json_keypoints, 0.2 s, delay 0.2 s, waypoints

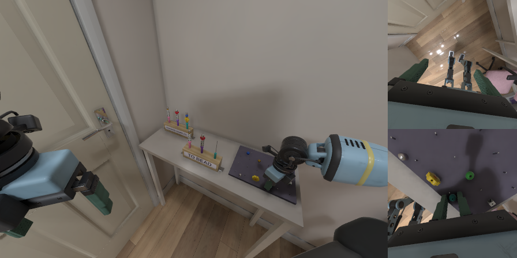R 397 -406 828, 0 0 -100, 27 -96 0, 24. L 329 160 1097, 0 0 -100, 0 -100 0, 110. Base. Camera 193 -22 1338, 78 -20 -60, -25 -97 0
{"right": {"points": [396.7, -406.4, 947.8, 391.2, -384.9, 827.8, 402.9, -427.3, 827.8]}, "left": {"points": [329.1, 159.8, 1217.2, 329.2, 94.7, 1097.2, 329.1, 224.7, 1097.1]}, "base": [0.0, 0.0, 0.000]}

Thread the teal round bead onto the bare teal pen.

{"right": {"points": [396.4, -406.9, 948.4, 392.2, -389.9, 828.4, 401.4, -423.2, 828.3]}, "base": [0.0, 0.4, 0.000]}
